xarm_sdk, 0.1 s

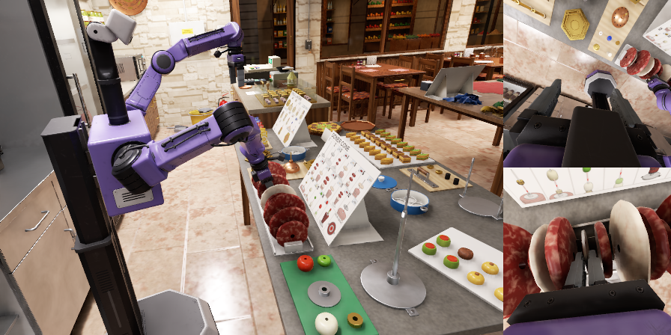R 545 -93 85, 33 -9 -94, -25 -97 0, 11. L 576 317 455, 0 0 -100, 0 -100 0, 94. Base. Camera 85 -1065 693, 33 85 -42, 92 -39 -6
right.set_servo_cartesian([545.5, -93.2, 84.6, 180.0, -19.8, -14.7])
right.set_gripper_position(102)
left.set_servo_cartesian([576.4, 316.9, 455.3, 179.8, 0.1, 0.0])
left.set_gripper_position(850)
base.move(0.0, 0.0, 0.0)

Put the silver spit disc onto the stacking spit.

right.set_servo_cartesian([546.4, -93.9, 82.6, 180.1, -20.0, -14.7])
left.set_servo_cartesian([576.5, 318.0, 456.6, 180.0, 0.0, 0.0])
